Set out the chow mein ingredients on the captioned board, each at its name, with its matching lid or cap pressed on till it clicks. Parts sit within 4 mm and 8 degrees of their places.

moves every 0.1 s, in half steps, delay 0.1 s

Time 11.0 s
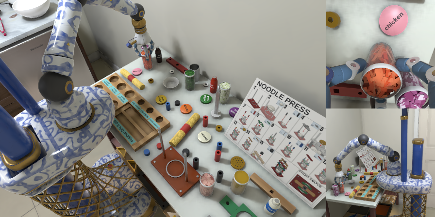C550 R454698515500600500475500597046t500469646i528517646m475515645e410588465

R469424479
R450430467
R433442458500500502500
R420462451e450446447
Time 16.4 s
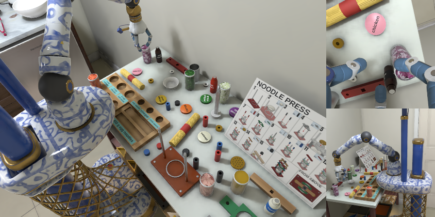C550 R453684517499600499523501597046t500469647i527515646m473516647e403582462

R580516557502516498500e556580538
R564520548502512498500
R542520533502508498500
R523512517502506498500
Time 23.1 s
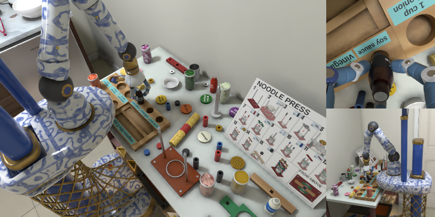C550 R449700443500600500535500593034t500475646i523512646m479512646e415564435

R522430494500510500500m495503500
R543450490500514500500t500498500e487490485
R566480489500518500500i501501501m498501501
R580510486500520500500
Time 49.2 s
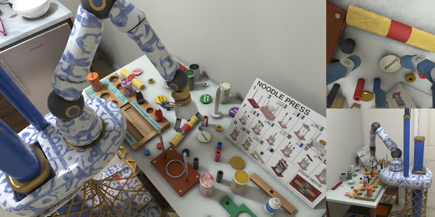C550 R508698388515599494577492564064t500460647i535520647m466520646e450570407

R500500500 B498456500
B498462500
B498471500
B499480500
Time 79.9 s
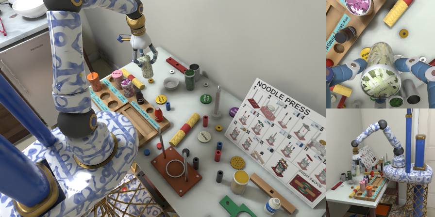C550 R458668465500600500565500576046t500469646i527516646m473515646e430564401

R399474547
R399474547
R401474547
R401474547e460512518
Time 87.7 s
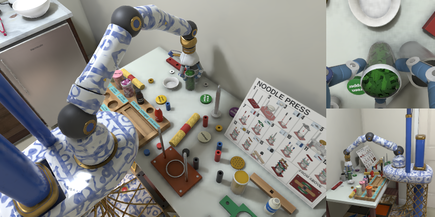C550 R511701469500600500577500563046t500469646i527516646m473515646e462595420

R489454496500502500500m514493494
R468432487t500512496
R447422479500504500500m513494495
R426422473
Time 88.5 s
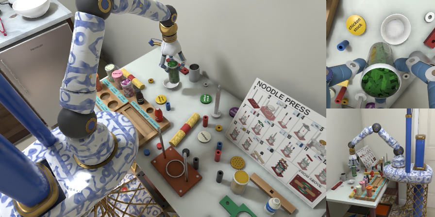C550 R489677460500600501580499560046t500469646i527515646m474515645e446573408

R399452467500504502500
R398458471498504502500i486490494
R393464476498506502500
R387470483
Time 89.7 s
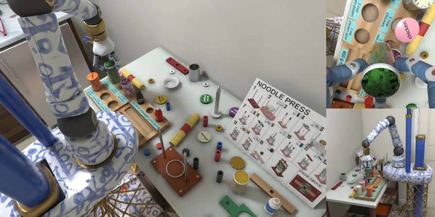C550 R420666454501600500585499552046t500469646i527515646m474515645e419556386

R413552515500504502500
R434568513
R453578509502502500500
R473572505502502500500
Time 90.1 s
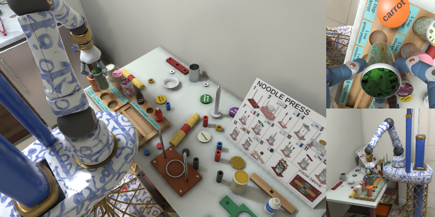C550 R403678457500600499587500550046t500468646i527515646m474514645e412560395

R487556502
R498530500
hold
hold
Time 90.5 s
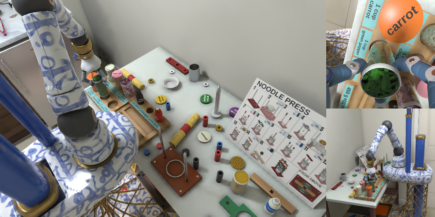C550 R401688457500600500587500549046t500468646i527515646m474514645e409565403

hold
R500506498
R499514496
R499520496
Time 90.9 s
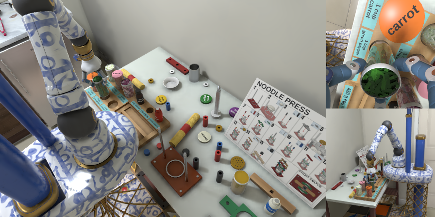C550 R401689457500600500587500549046t500468646i527515646m474514645e409565403

R500520500
R502522500i487489494
R500524500
R500522500
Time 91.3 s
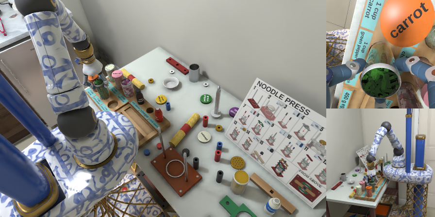C550 R401694457500600500587500549046t500468646i528515646m474514645e408567406

R500516500
R500508500
hold
R500498498
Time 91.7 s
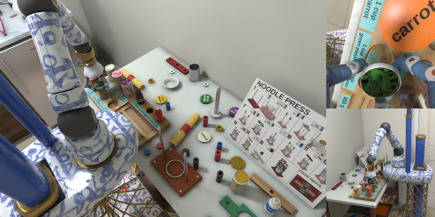C550 R401697456500600500587500549046t500468646i528515646m474514645e408569408

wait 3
Rt500506498i493494497m506496498
Rt500501500i499500500m501500500
R500496500t500499500i501500500m499500500
R500492500t500499500i501501500m499501500
R502474500t500498500i502501500m498501500
R506454499t500498500i502501500m498501500
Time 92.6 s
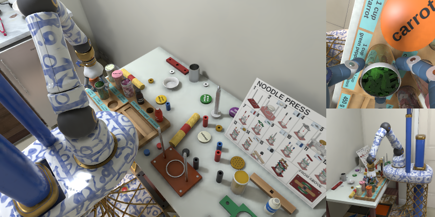C550 R401697456500600500587500549050t500466646i529516646m473515646e408569408

R524436495t500497500i502501500m497502500
R544428493500498500500m498501500
R568434489500496500500i502501500m497502500
R584446487498496500500t500499500i502502500
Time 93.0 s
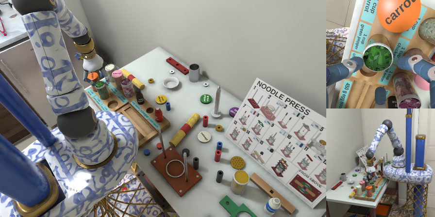C550 R406684456500600501587500550055t500463646i531517646m470517646e412562399

R599460486498496500500m497502500
R608470483498496500500t500497500i502502500m497502500
R611480484498496500500t500493500i506504500m493504500
R611484484500496500500
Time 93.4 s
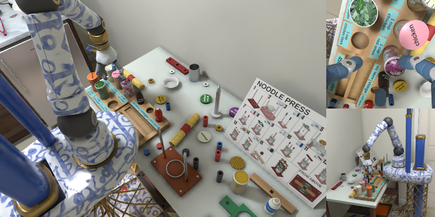C550 R426675453500600500585500553060t500462646i533519646m467519646e420558392

R611488484500494498500
R612488482
R614488482498496498500
R614488482498494500500e529508510
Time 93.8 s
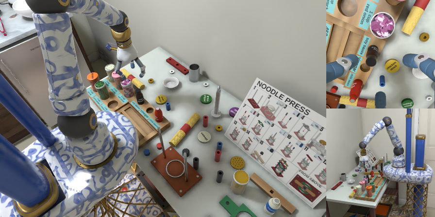C550 R449672450500600500583500556072t500456646i538522646m462522646e427558390

R611490484
R611490484500496498500
R613490484500496498500
R611488484500494498500
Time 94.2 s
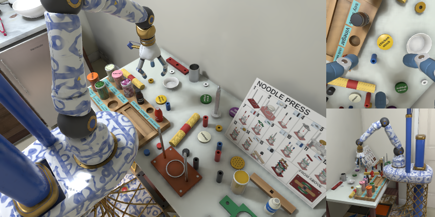C550 R473670447499600500581501558073t500456646i539522646m462522646e435560393

R611488484
R612488482498496498500
R612490482498494498500
R613490484500494498500
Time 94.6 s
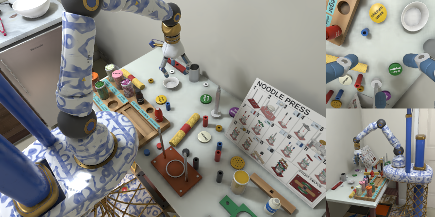C550 R497668443499600500579501561073t500456646i539522646m461522646e445564396

R610490484500496498500
R610490484500496498500
R612492482500496498500
R614496482500494498500
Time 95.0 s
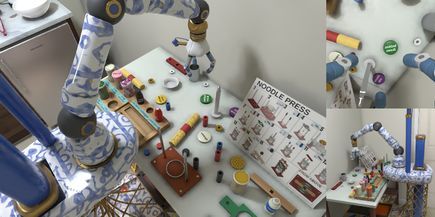C550 R521666440499600500577501564073t500456646i539522646m461522646e458572399

R610506482
R608516481500496498500
R596530481500496498500
R584546480500494498500
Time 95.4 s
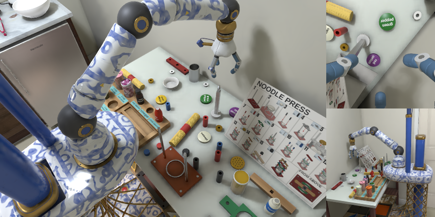C550 R545667436499600500575501567073t500456646i539522646m461522646e474586400

R560570478
R540590475500496498500
R523602476
R513606476500496498500
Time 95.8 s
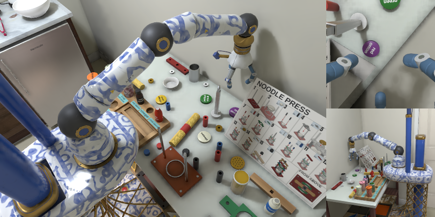C550 R558681431499600500573501569073t500456646i539522646m461522646e486601399

R505608475
R501600474500496498500
R498582479
R499558485
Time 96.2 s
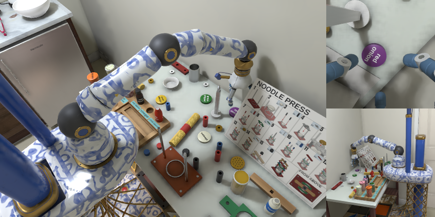C550 R560703426500600500571500571073t500456646i539522646m461522646e490609398

R498532491
hold
hold
hold
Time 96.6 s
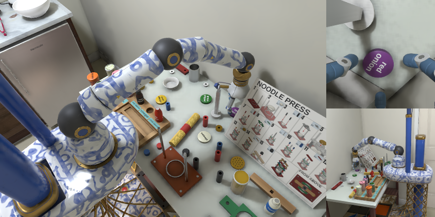C550 R560711424500600500571500571073t500456646i539522646m461522646e491612398

R502514502
R504528503
R502532500
R502522500
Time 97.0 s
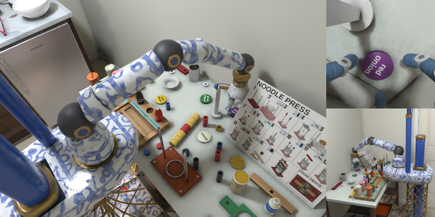C550 R560714424500600500571500571073t500456646i539522646m461522646e492614398

R500520500
R500520500t500502500i498499500m502499500
R500516500t500508500i493496500m507496500
Rt500512500i490494500m510494500
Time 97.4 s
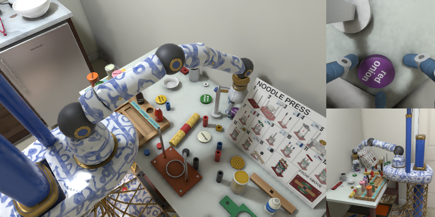C550 R560719424500600500571500571072t500456646i539522646m462522646e493618398

Rt500512500i490494500m510495500
Rt500503500i490495500m503499501
Rt500506498i494497498m508494498
Rt500513495i486492494m517486493
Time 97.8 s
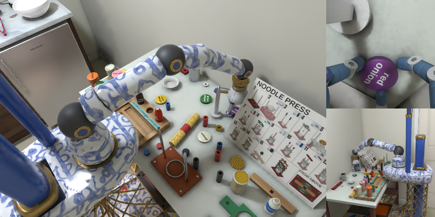C550 R560720424500600501571499571054t500465647i529516646m469520647e493618398

R500498502t500520492i480489490m525482488
R499478506t500519493i481490491
R500454510m523482489
R499426516i482491492e485466511
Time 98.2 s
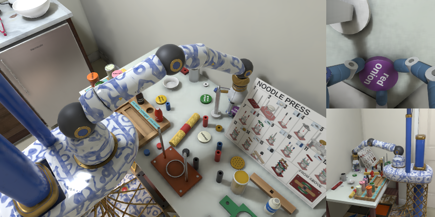C550 R560718425500600500571500571050t500466646i526514645m470519646e493617398

R498404522500502500500
R495394524500504500500
R493390523
R489388522500502502500i483491493m522481489
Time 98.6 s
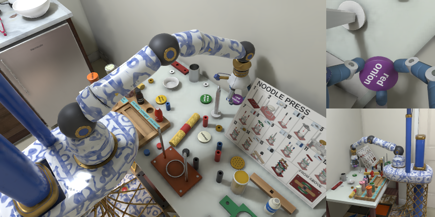C550 R560700429501600500572499570050t500466646i526515645m470519646e489608400

R483390523500504502500
R476404518
R465418513500502500500
R438442514500504500500
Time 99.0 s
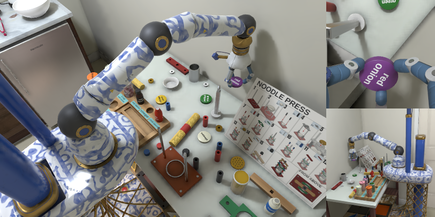C550 R556677433500600500573500568050t500466646i525515645m470519646e483598400

R415464517
R398484522500504502500m522480489
R391498523500504502500
R387506522500504502500
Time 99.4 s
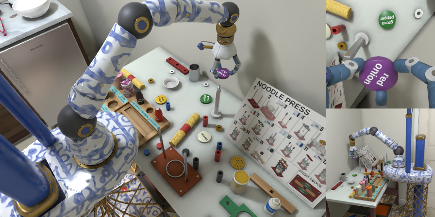C550 R540669437501600500574499567050t500466646i525515645m470519646e470582400

R387512522500504502500
R389516524500504502500
R391518523500504502500
R391516523500504502500
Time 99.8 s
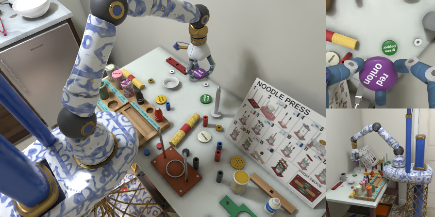C550 R516671442501600500576499565050t500466646i525515645m469518646e456572400

R389516524500504502500
R389518524500504502500
R391518525500504502500
R389518524500504500500t500519493i484492494m522480489
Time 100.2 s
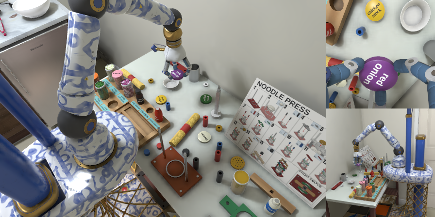C550 R493675446500600500578500562050t500466646i525515645m469518646e444566399

R391516525502504500500
R391518523502504502500
R391518523500504502500
R389518524500504502500
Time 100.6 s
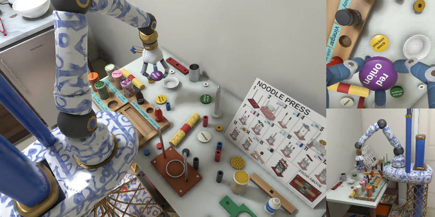C550 R469678451501600500580499560050t500466646i525515645m469517646e435563399

R389518524i486491494m523481488
R393516523500504502500e453502511
R401516523
R417514518502502500500
